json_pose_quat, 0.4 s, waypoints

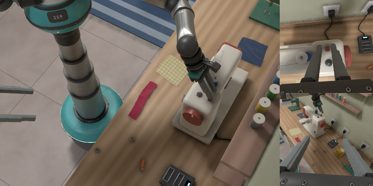R 437 -100 574, 2 90 -44, 100 2 8, 80. L 389 477 327, 35 36 -87, 72 -69 0, 22. Camera 971 135 1514, -47 7 -88, 20 98 -3
{"right": {"position": [0.437, -0.100, 0.574], "rotation": [0.353, -0.577, -0.622, -0.395], "gripper": 0.080}, "left": {"position": [0.389, 0.477, 0.327], "rotation": [0.102, -0.888, -0.380, -0.238], "gripper": 0.022}}

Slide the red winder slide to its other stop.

{"left": {"position": [0.391, 0.477, 0.296]}}
